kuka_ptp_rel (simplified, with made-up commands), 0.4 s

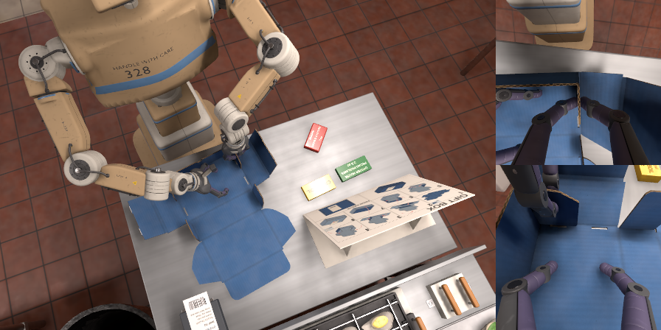R joints 65 11 -78 69 -58 -3 137, 422 20 838, 1 59 -81, 100 -1 1, 65, tips 0 -41 146, 0 41 147. L joints 101 4 -117 89 -64 11 85, 382 106 879, -1 1 -100, 0 100 1, 0, tips 0 9 145, 0 -6 146. Torso joints 515. Base. Camera 777 -82 2081, -27 16 -95, 48 88 1

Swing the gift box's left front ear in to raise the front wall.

R: PTP_REL {A1 -0.26, A2 0.03, A3 -0.11, A4 0.01, A5 0.26, A6 -0.12, A7 -0.16}
R: GRIP(68.7)
R: SET_thumb({thumb_x 0.0, thumb_y -1.1, thumb_z -0.5})
R: SET_index({index_x 0.0, index_y -0.9, index_z -0.3})
L: PTP_REL {A1 -0.21, A2 -0.39, A3 -1.31, A4 -1.54, A5 1.78, A6 -4.91, A7 -0.98}
L: GRIP(26.5)
L: SET_thumb({thumb_x 0.0, thumb_y 18.0, thumb_z 1.9})
L: SET_index({index_x 0.0, index_y -20.1, index_z 2.4})
SET_torso({t1 2.2})
